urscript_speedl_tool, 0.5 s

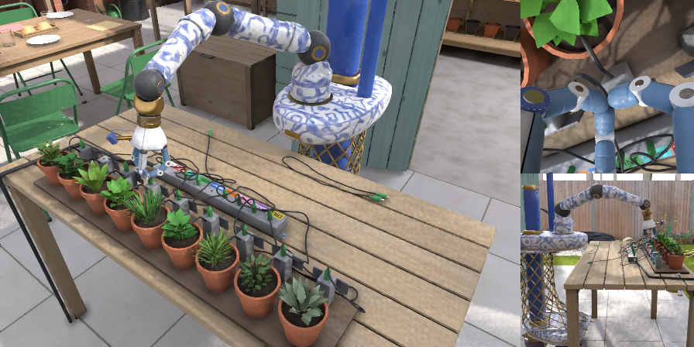R -309 619 848, -13 97 -19, 9 20 98, 2, tips 0 -7 133, 11 3 132, -8 2 132. Base. Camera 736, -1 58 81, 100 1 0

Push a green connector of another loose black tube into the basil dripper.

speedl(in_tool([-0.005, 0.004, 0.008, -0.30, -0.21, -0.21]), a=5)
rq_move(255)
set_thumb([0.000, 0.000, 0.000])
set_index([0.000, 0.000, 0.000])
set_middle([0.000, 0.000, 0.000])
set_base([0.000, 0.000, 0.000])
